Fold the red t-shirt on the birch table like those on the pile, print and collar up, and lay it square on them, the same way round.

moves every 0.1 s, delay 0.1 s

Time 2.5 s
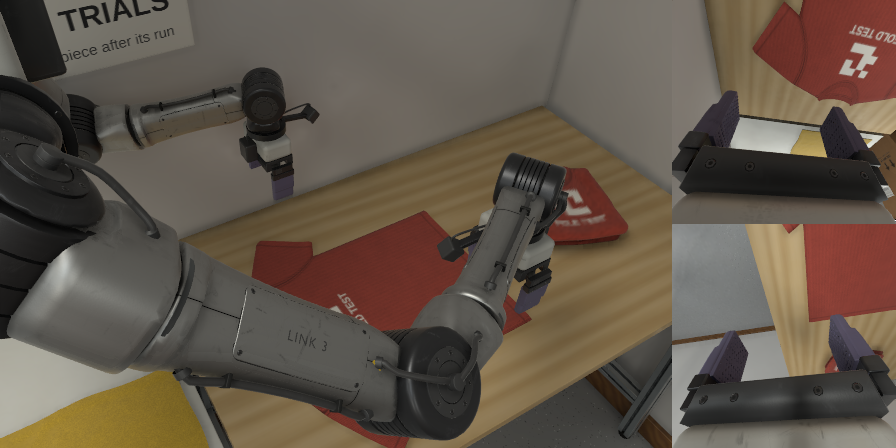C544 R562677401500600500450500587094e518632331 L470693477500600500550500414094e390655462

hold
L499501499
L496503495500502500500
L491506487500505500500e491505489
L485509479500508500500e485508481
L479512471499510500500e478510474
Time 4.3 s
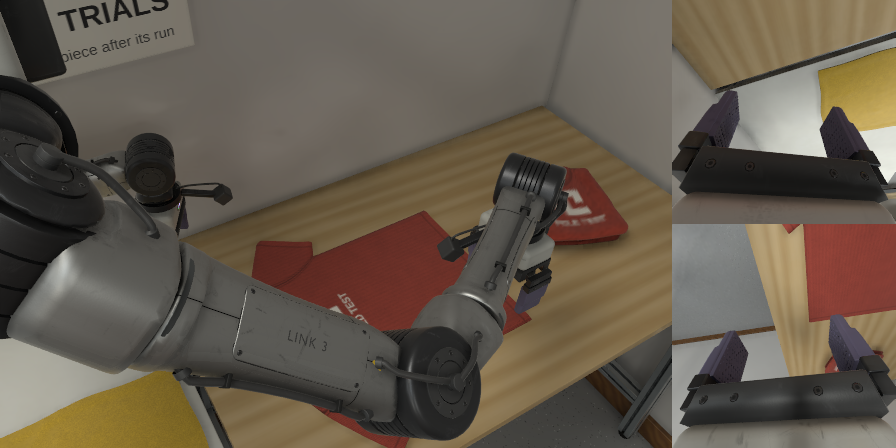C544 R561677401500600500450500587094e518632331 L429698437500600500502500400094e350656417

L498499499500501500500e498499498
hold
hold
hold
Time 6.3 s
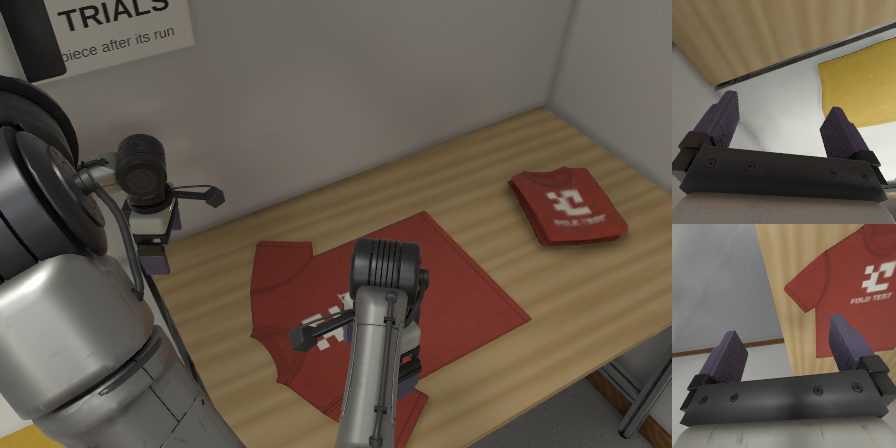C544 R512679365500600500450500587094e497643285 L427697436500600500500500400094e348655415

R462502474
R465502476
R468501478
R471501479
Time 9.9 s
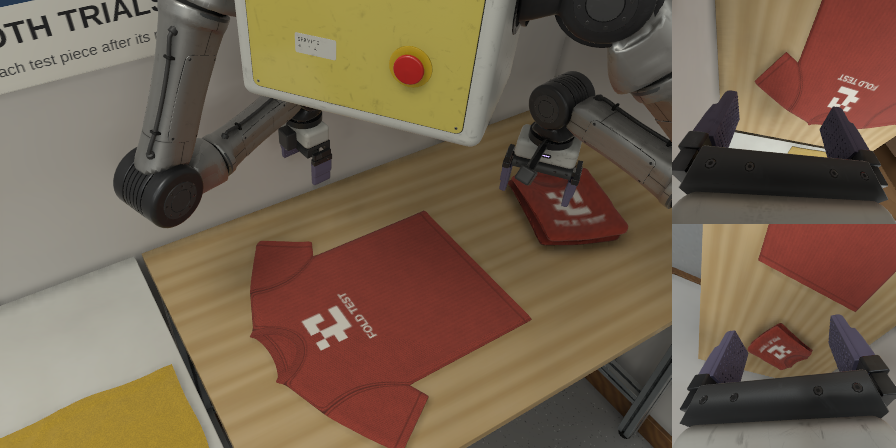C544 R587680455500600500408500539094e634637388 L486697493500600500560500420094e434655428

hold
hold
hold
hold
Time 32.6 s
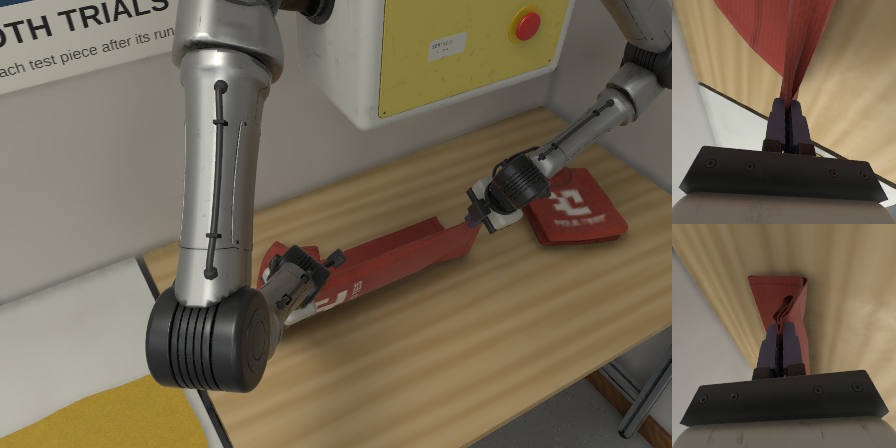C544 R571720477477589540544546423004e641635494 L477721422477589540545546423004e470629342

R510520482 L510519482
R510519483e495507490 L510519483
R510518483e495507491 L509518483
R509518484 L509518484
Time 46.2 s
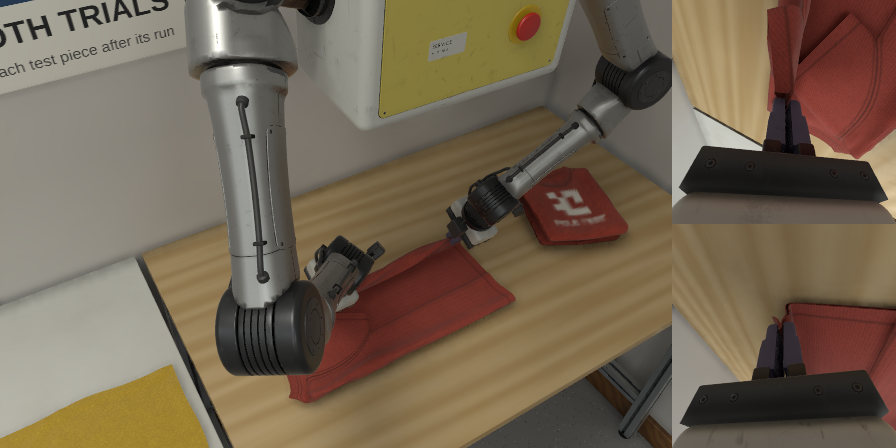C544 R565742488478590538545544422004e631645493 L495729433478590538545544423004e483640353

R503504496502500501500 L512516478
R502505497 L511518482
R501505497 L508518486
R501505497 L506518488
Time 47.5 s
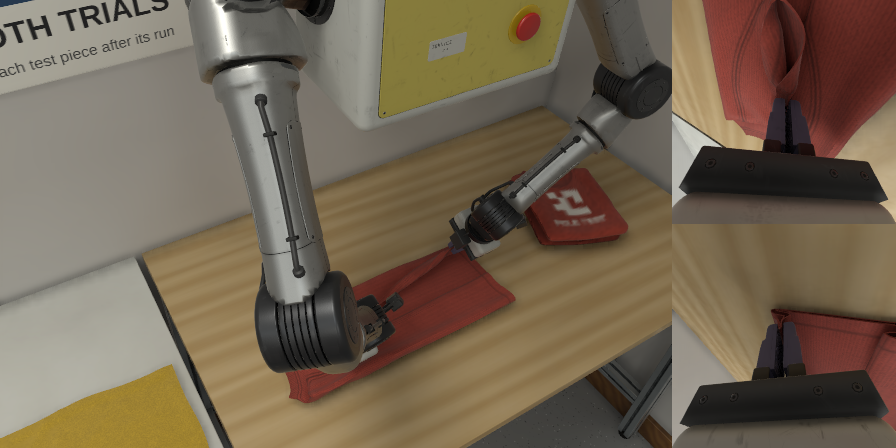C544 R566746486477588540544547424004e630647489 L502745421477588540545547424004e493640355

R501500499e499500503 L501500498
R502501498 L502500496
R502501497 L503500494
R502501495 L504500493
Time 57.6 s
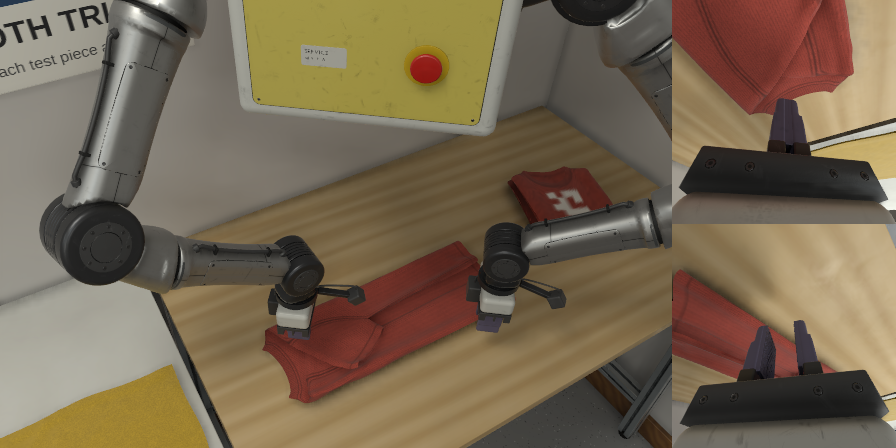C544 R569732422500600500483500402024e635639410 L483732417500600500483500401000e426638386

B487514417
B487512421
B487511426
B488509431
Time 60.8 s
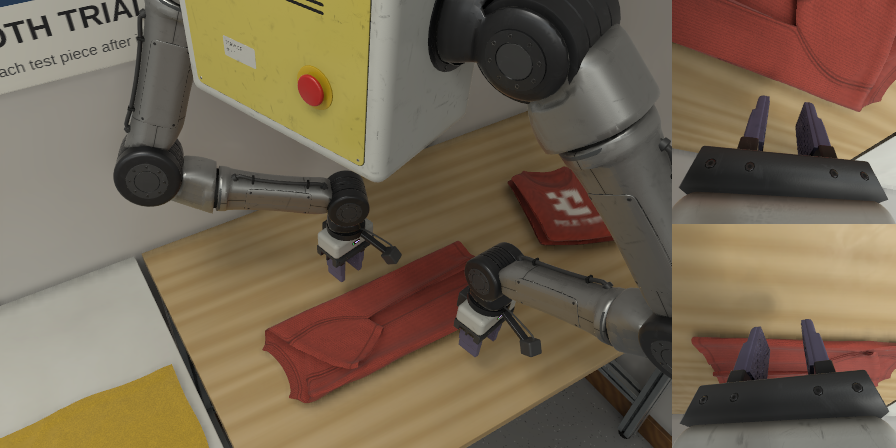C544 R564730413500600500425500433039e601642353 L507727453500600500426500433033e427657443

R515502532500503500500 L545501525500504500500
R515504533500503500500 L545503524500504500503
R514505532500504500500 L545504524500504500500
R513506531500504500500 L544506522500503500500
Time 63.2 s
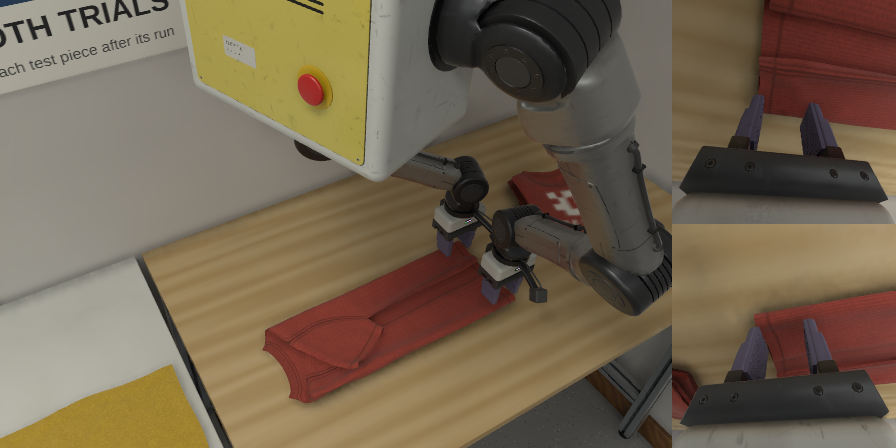C544 R582745452499600500413499450043e596651386 L564745484500600500413500450044e494657473

R500510499 L499510500e508497504
R500510500 L500509500e509496504
R500509500 L500508500e509496504
R500507500 L500507500e509496503
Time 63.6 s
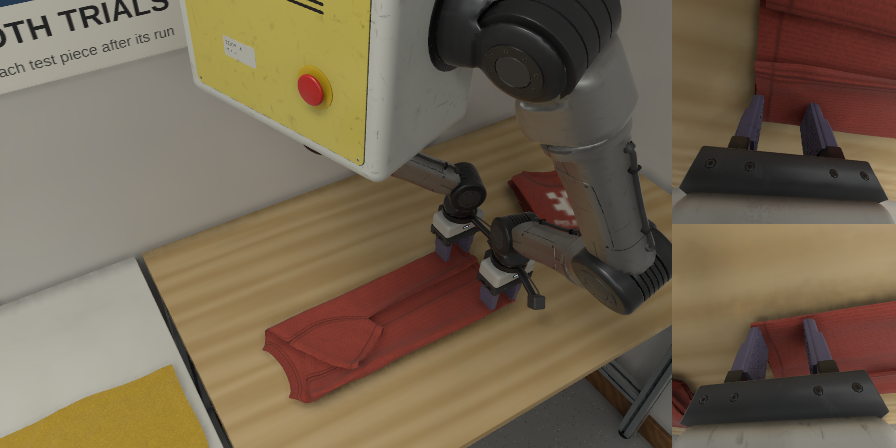C544 R582749451499600500414499450043e594653388 L564749484500600500413500450044e497656474

R500506500 L500506500e508497503
Le505499502
L499502500
hold
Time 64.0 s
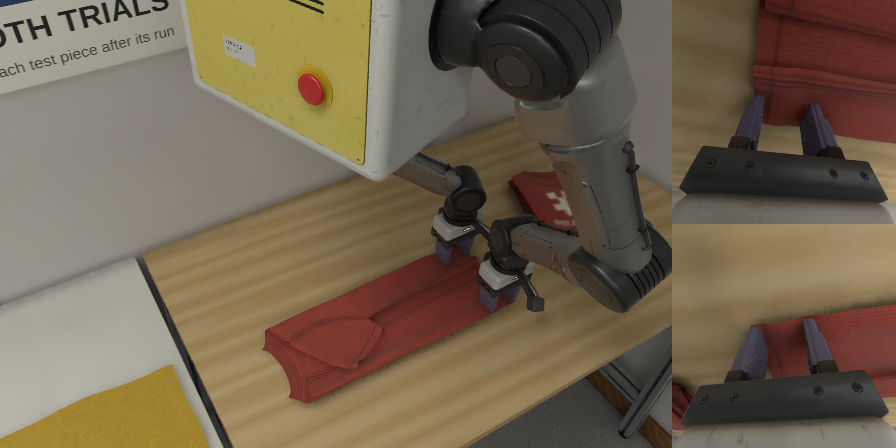C544 R583750452500600500413500450043e593653389 L564750484501600500413501450044e500654476

hold
R499503499500500500496 L498502500500500501495
R498503499500500500490 L497502499500500501490
R498503498500500500490 L497502499500500500490
R497503498 L496502499500500500490
R497503498 L496502498
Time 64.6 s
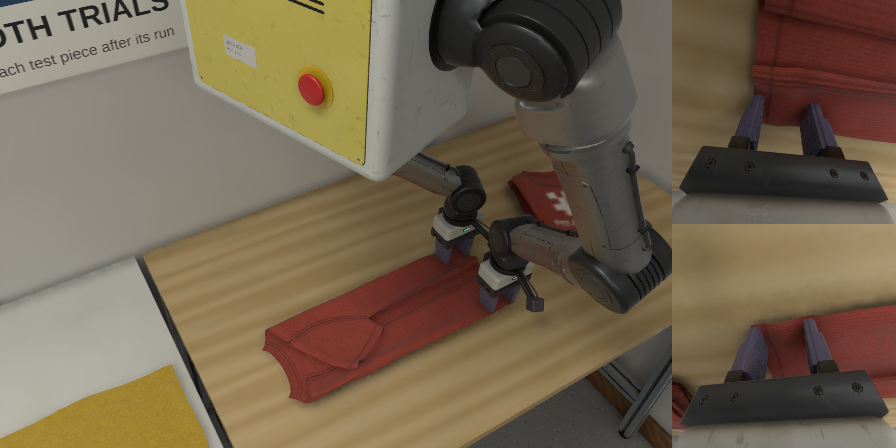C544 R582750451500600500413500450043e593653388 L564750484500600500413500450043e499654476

R497503498499500500492 L496502498500500501491
R497503497 L496502498
R496503497 L495502498
R496503497500500501500 L495503498
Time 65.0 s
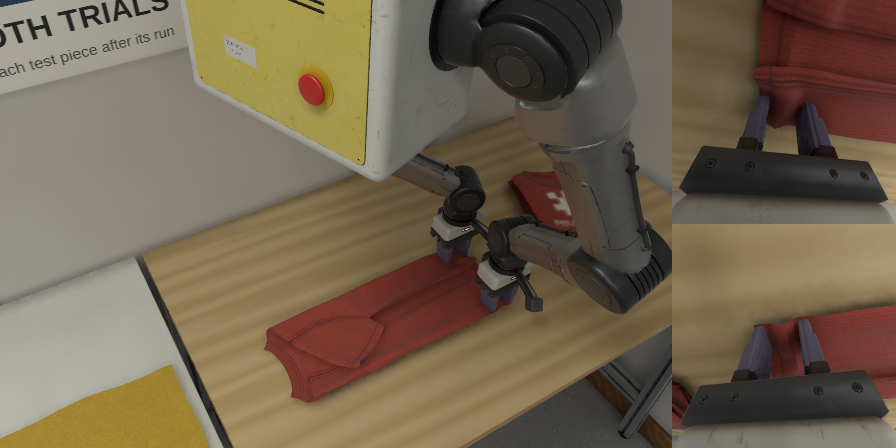C544 R582750451501600500413501450031e593653388 L564750484500600500413500450034e499655476

R497503497500500501492 L495502498500500500493
R497503497 L495502498
R496503497500500500497 L494503498500500501497
hold
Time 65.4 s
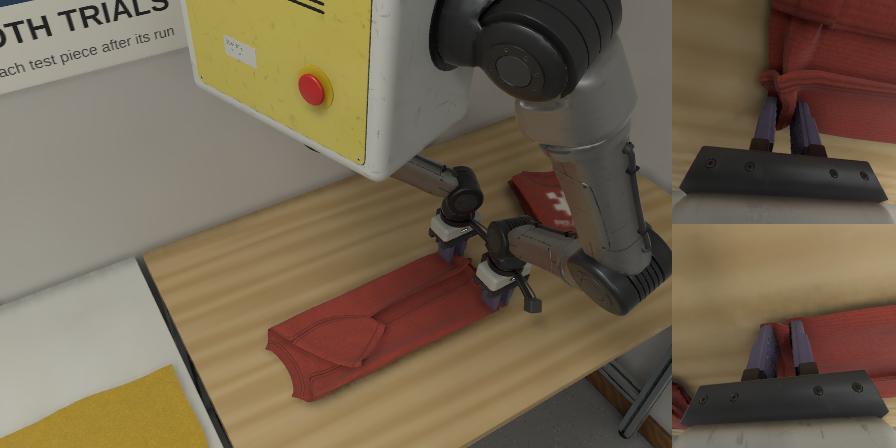C544 R581750451500600500413500450019e593653388 L563750483501600500413501450019e497655475

R496503497499500500495 L495502498500500501495
R496503497
R496503497500500501493 L494503498500500501493
R495503496500500501493 L494503498500500501493
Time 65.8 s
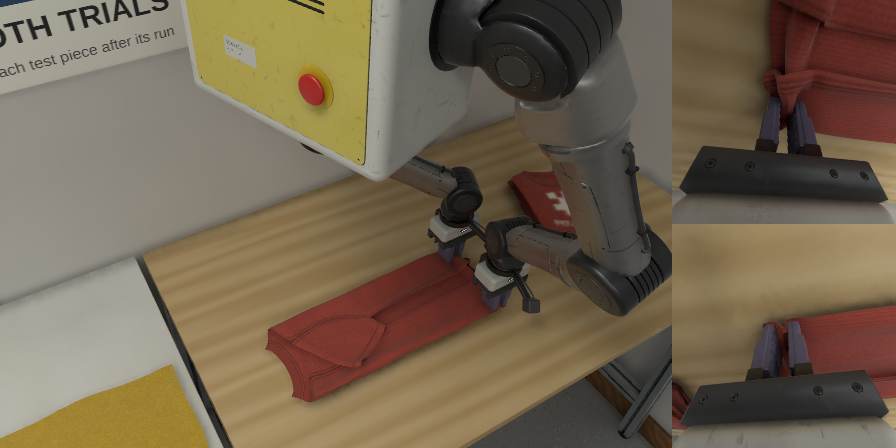C544 R581750451501600500413501450013e592653387 L562750483500600500413501450013e496656475

R495503496 L493503497
hold
hold
hold
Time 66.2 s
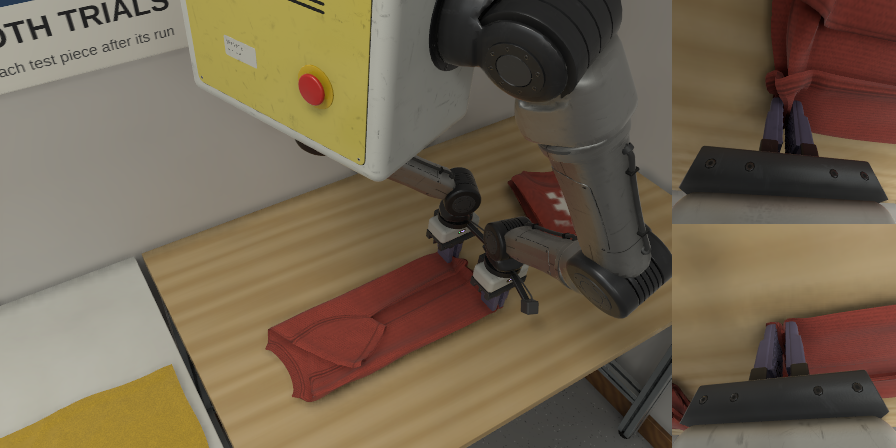C544 R580750450500600501414500450008e592654387 L561750482500600500413500450008e495656475

R498497497 L496496499
R497490497 L495489498
R497484498 L496484498
R498482499 L498482499
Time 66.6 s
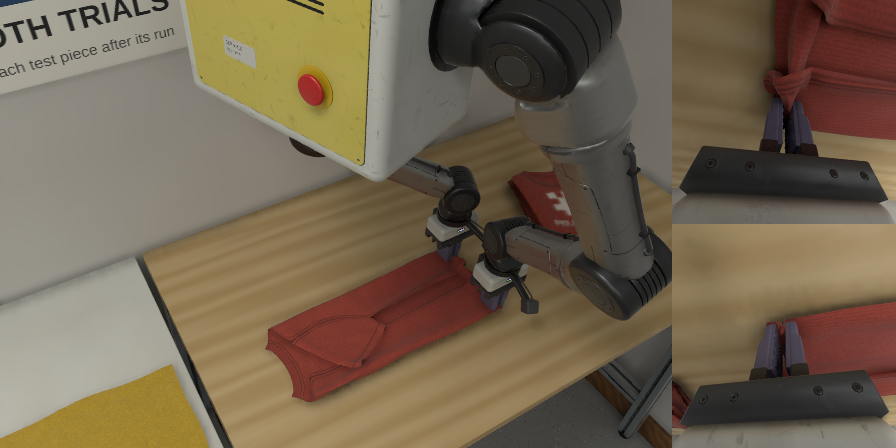C544 R579748449500600500414500450008e593653385 L560748482500600500413500450008e492658475

R498481498 L497481499
R495480497 L495480498
R493479496 L493479497
R493479496 L492479496
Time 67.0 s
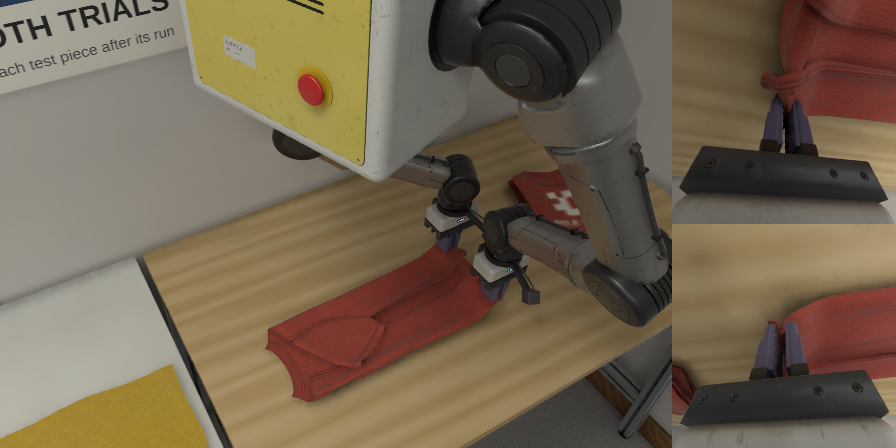C544 R578740449500600500414500450008e596651381 L559740481500600500413500450008e485660476

R491478495500500499500 L490478494500500499500
R488477494501500498500 L488478493501500498500
R485477492502500497500 L486477492502500497500
R483477490502500496500 L483477491502500496500
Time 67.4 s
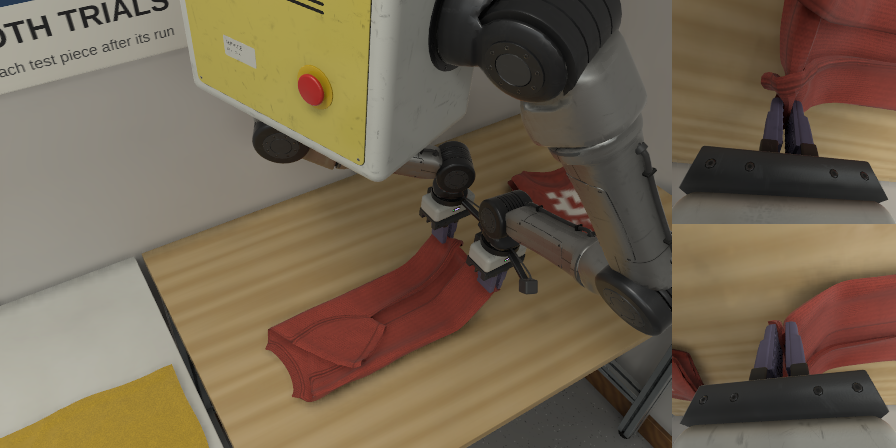C544 R574731447501600501414501450008e598650377 L555731479501600501413502450008e476662476

R481478489502500496500 L481478489502500496500
R479478489502500496500e499499489 L478478488502500496500
R476479487503500495500e496501489 L476479486502500496500
R474480486503500495500 L474481486503500495500
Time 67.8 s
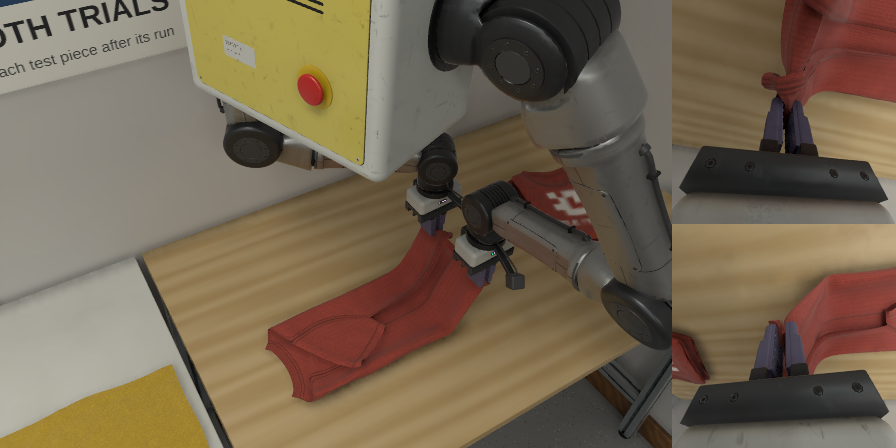C544 R566722442507600504414508450008e598649371 L548721474507600504414508450007e464663475

R471483484502500495500 L471483485503500495500
R470484483502500495500 L469484483503500495500
R467486483503500495500 L468486482503500495500
R466488482503500495500 L466489481503500495500
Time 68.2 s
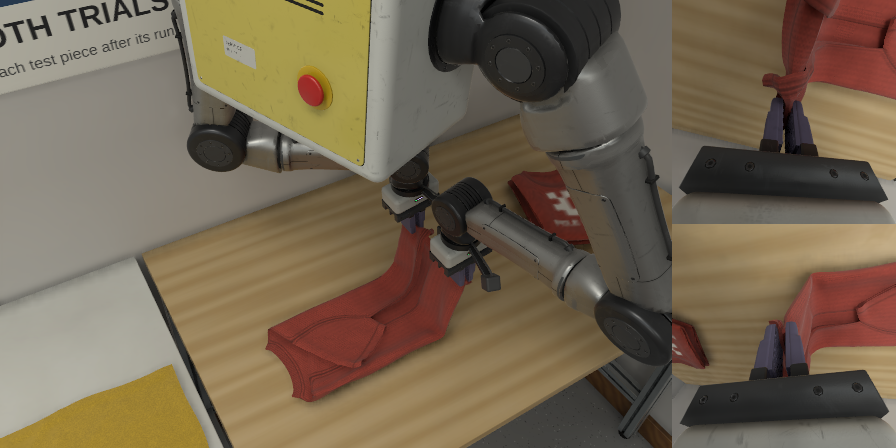C544 R555714436514599508415516450008e594650366 L536714468514599508415516451007e449663473

R465492481503500495500 L465492481502500495500
R465494481503500495500 L465494481502500495500
R464497480503500495500 L465497480503500495500
R464499480503500495500e475508494 L464500480503500495500
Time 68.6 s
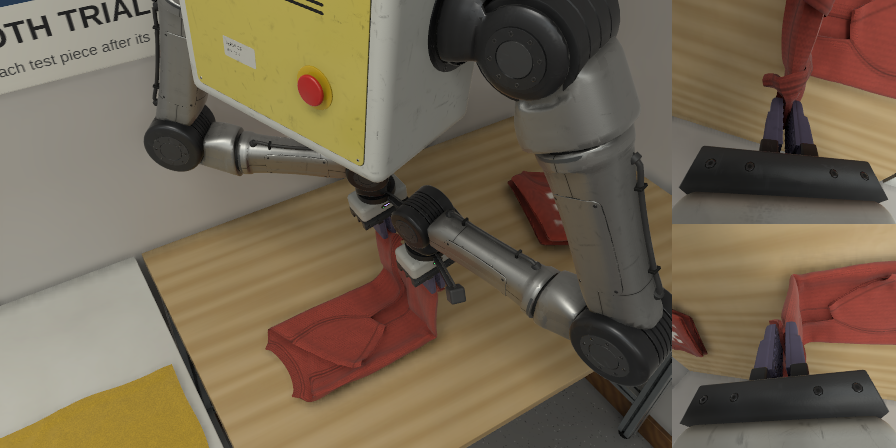C544 R541710428521597512416524451008e586654362 L522710460521597512416524451007e432660469

R465503480503500495500e475507495 L464503480503500495500
R466505482503500494500e474507495 L466505482503500495500
R467508482502500495500 L468508482503500495500
R468510483502500495500 L469511483503500495500
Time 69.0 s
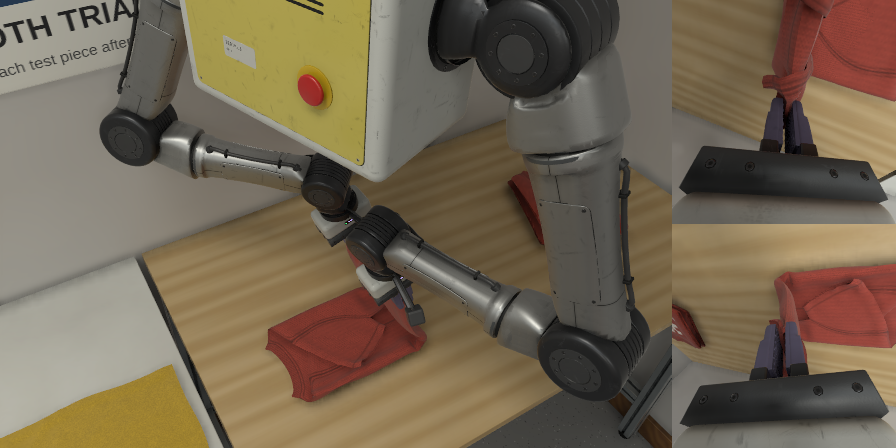C544 R527711419528595516418532452008e575657359 L508710452528595516418532453007e417654466

R471513484503500495500 L471513483503500495500
R473514484503500495500 L473514485503500495500
R475516486503500496500 L475516486502500495500
R477517487502500496500 L477517488502500496500
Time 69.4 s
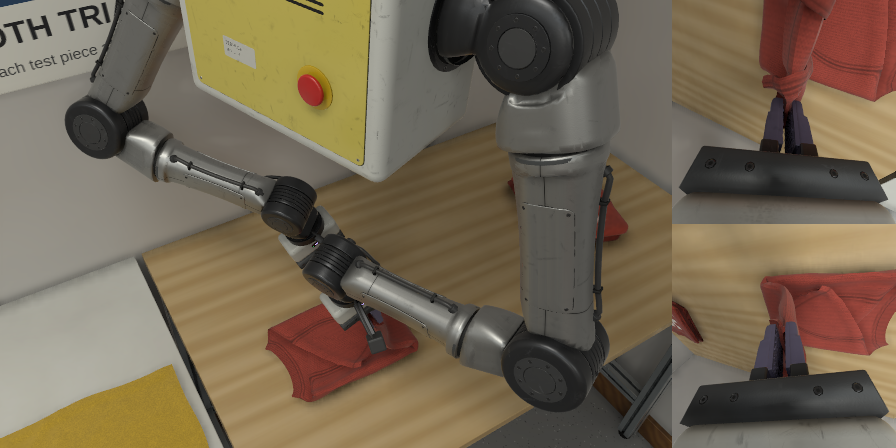C544 R514716412534592520421540454008e564659357 L496715445534592520421540454007e407648462

R480518489 L479518489
R482519490e485503504 L482519490501500499500
R486519492 L485520491
R488519493 L488519493
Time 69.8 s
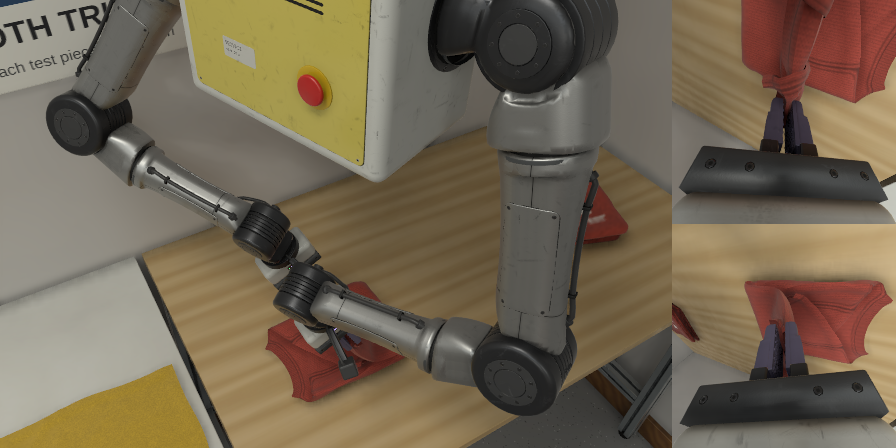C544 R506723407538590522422544455008e556660357 L487723440538590522422544455007e402645459

R489519493500500500500 L489519494
R490519494 L490519495
R493518497 L493518496
R495517497 L495517497
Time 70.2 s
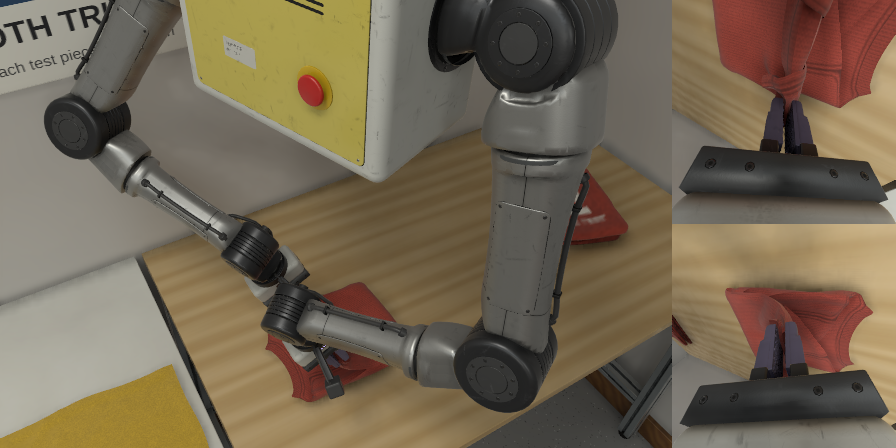C544 R501731405538590522422544455008e551661358 L482731437538590522422544455007e403646457

R497516498 L497516498
R497515499 L497515499
R498514499 L498514500
R499512500 L499512500
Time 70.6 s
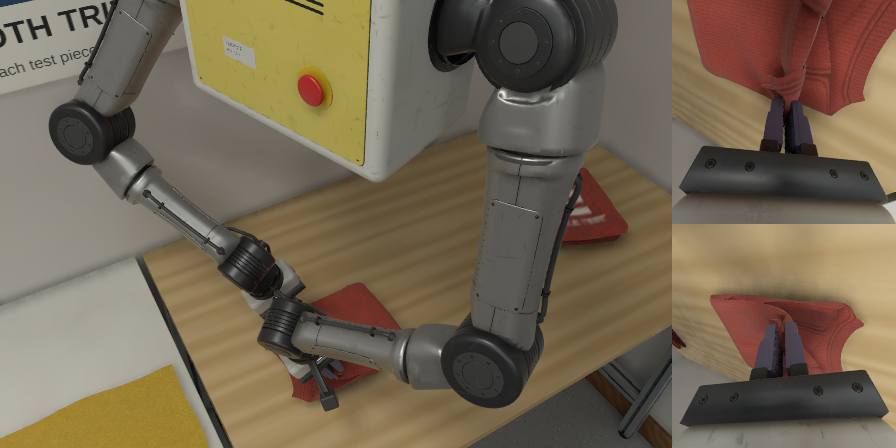C544 R500738404538590522422544455008e548661360 L481738436538590522422544455007e405647455

R500507500 L500507500
hold
hold
hold
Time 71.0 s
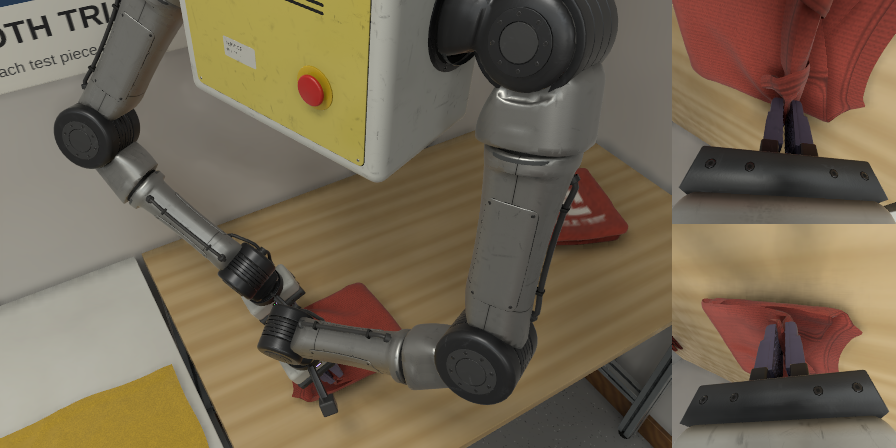C544 R499741404538590522422544455008e546661361 L481741436538590522422544455007e406648454

hold
R499502499 L499503500
R499505499 L499505499
R499506499 L499506499
R499505500500500500520 L499505499500500500521
hold
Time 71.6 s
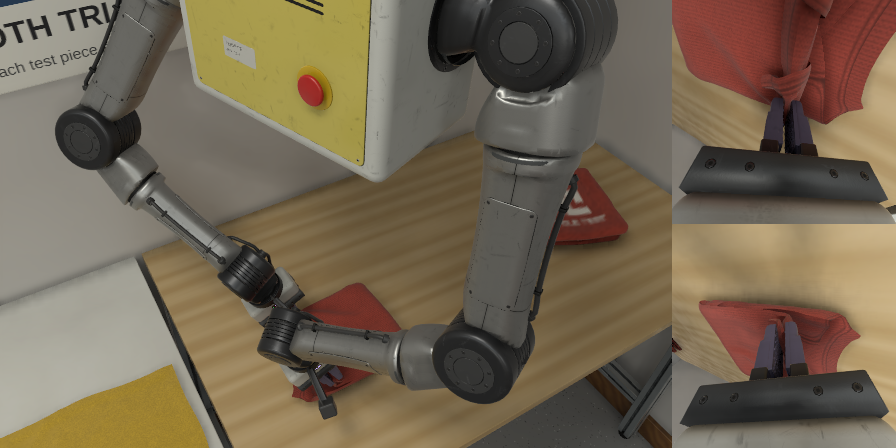C544 R499743403538590522422544455008e545661361 L480743436538590522422544455007e407648454

R499501500
hold
hold
hold
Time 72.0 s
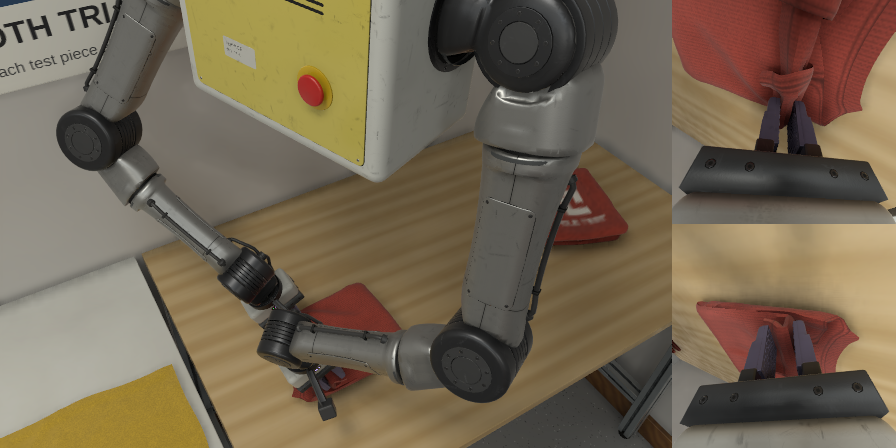C544 R499743403538590522422544455027e545661361 L480743436538590522422544455017e407649454

hold
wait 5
R499500500 L499500500
R496501498499500502500 L496501498499500502500
R493501496497500505500e503500501 L493501497497500505500
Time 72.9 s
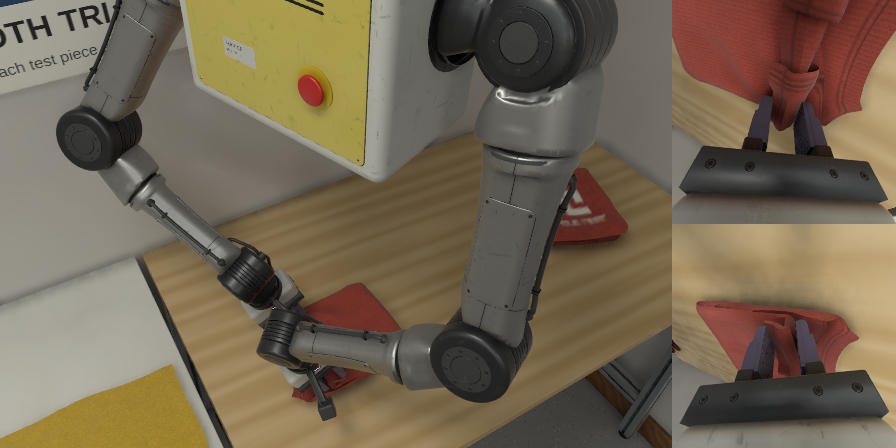C544 R499743403538590522422543455028e545661361 L480743436538590522422544455028e407649454

R492501495496500507500 L492501495496500506500
R493501496497500507500 L492501496496500507500
R492502495497500506500 L492502495496500507500
R491501494496500506500 L491502495497500506500
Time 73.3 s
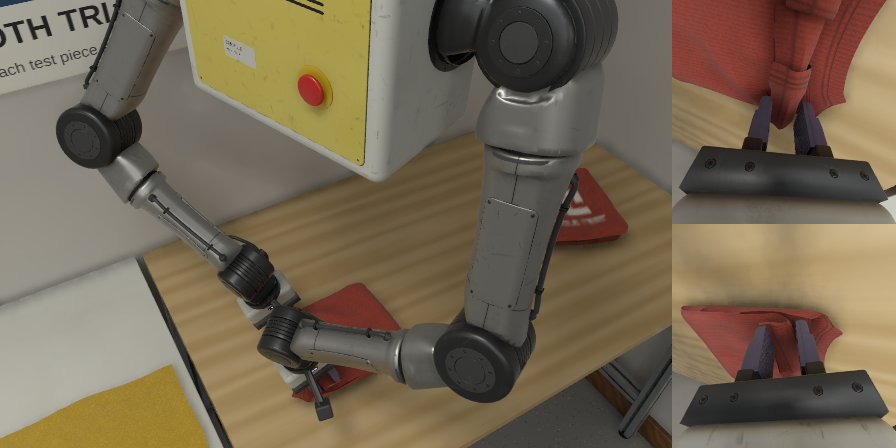C544 R495744401529594517419534453028e546661361 L476744434529594517419534453028e407648455

R490501495496500506500 L491501495497500506500
R491501495496500507500 L490501494496500507500
R491502495497500507500 L491501495496500507500
R491502495497500506500 L491502495496500506500
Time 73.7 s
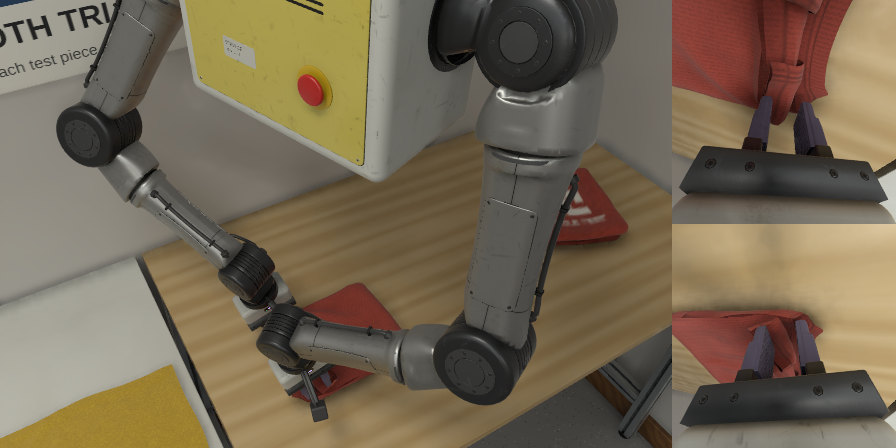C544 R491744399521597512416524451028e546661360 L473744432521597512416524451028e407648456

R490501494496500506500 L491502495497500506500
R490501495496500507500 L491501495497500507500
R493501495497500507500 L492501495496500507500
R493500496497500506500 L493500495496500506500
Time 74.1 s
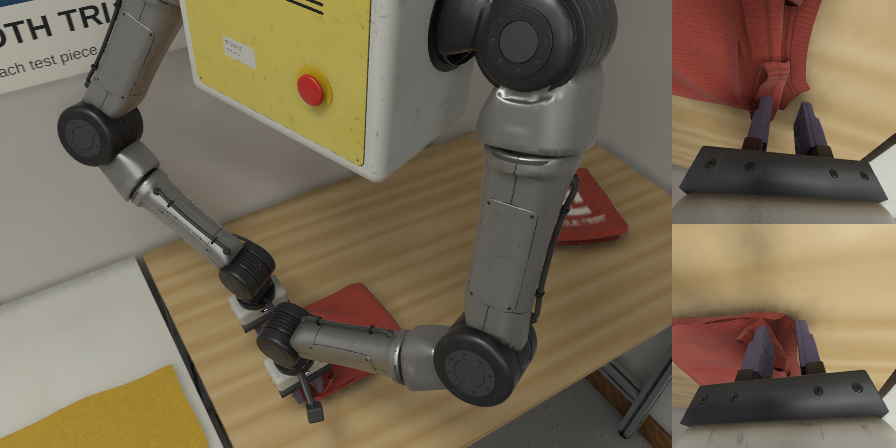C544 R488745397512599507414514450028e546661360 L469745429512599507414514450028e407649457

R492495496497500505500 L491495496497500505500
R490489496498500504500 L491489495498500503500
R493484496498500503500 L493484496499500503500
R496480498498500502500 L496481497499500503500
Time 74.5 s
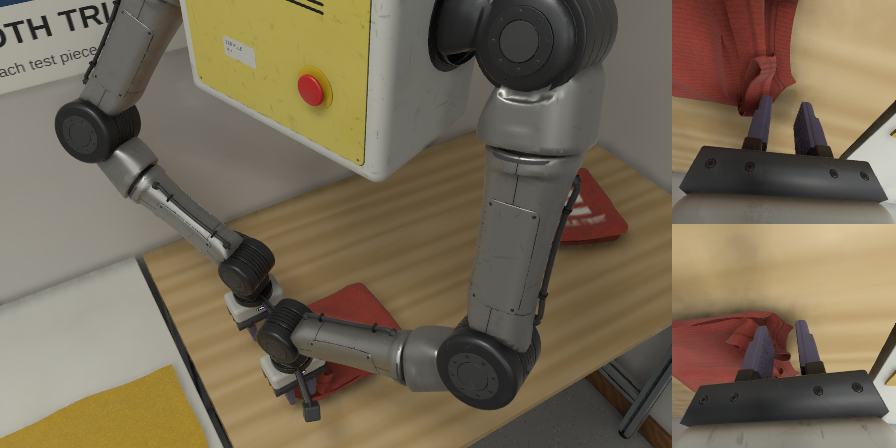C544 R484742395505600503414506450028e547661358 L466742428506600503414507450028e406648457

R502479501499500502500e511499496 L501478501498500503500
R506479503499500503500 L505479504498500502500
R509482505499500503500 L509481505499500502500
R509485504498500502500 L510485505499500503500
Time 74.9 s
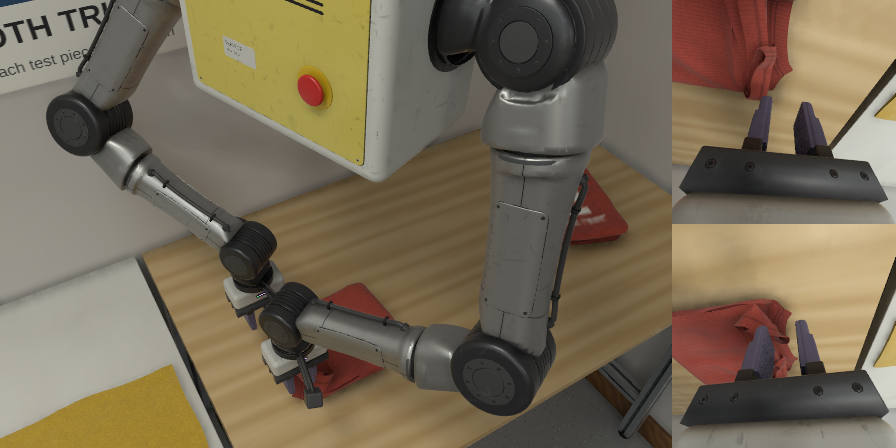C544 R485733396501600501414502450028e550660356 L466734428502600501413502450028e403646459

R506491503 L507491503
hold
hold
hold
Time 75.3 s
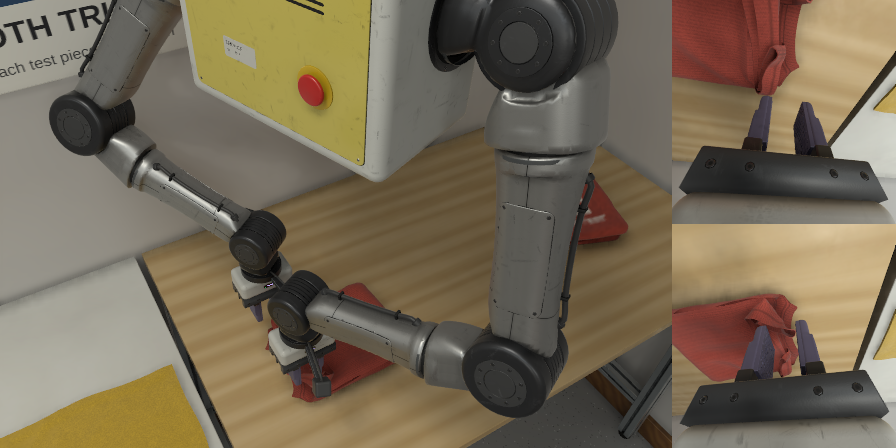C544 R487730397500600500414500450028e554660356 L469730429500600500413500450028e403646460

hold
R506500504500500500472 L506500503500500500472
R511500507 L512501506
R517501511 L518501509
R518502511 L519502510
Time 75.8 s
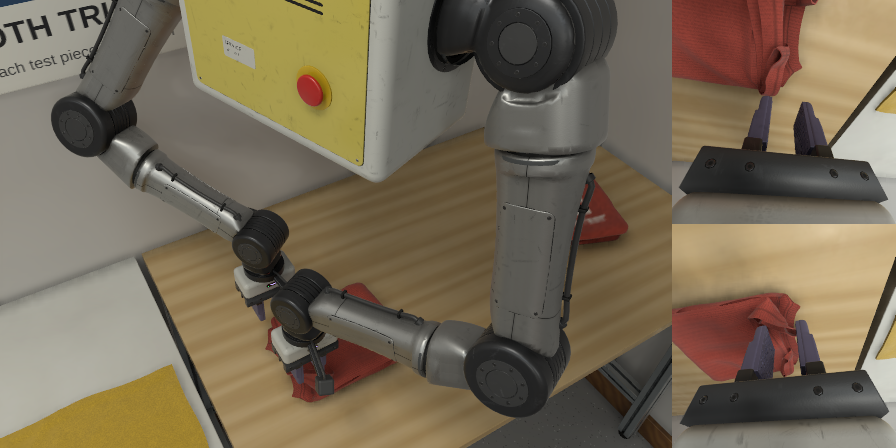C544 R489730398500600500414500450028e555660356 L471730430500600500413500450028e405647460

R519503512 L520503511
R521505512 L521504511
R523508513 L523507512
R522511512 L523511512
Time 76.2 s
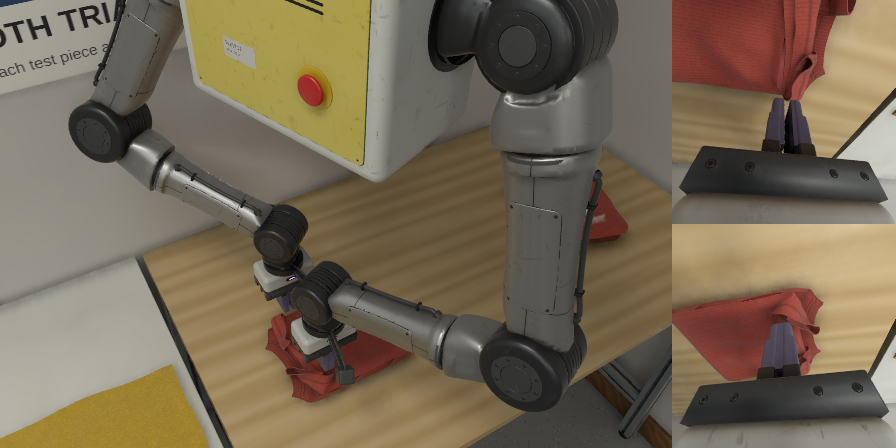C544 R497732403500600500414500450000e560660358 L479732435500600500413500450000e410651462

R519516511e512501510 L519516511
R514519508 L514519508
R508520504 L507520504
R502520500 L502520501
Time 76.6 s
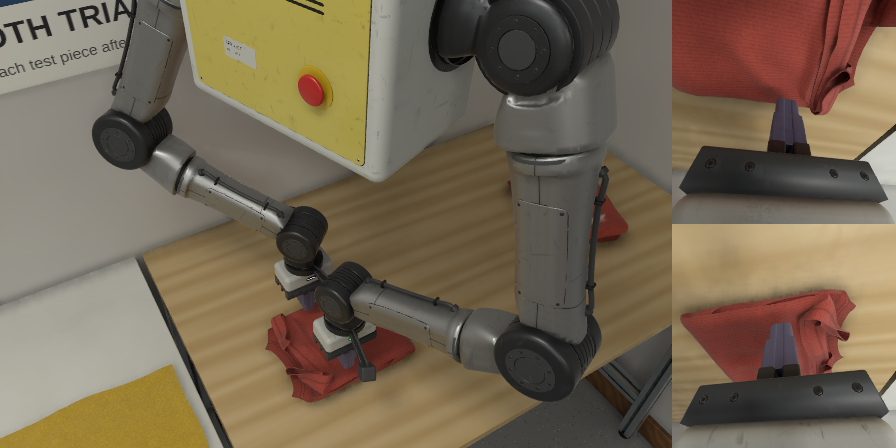C544 R505738408500600500414500450000e565660361 L487738439500600500413500450000e418655463

R499519499 L499518499
R497516500 L498516499
R496509498 L497509499
R494503497 L494503497
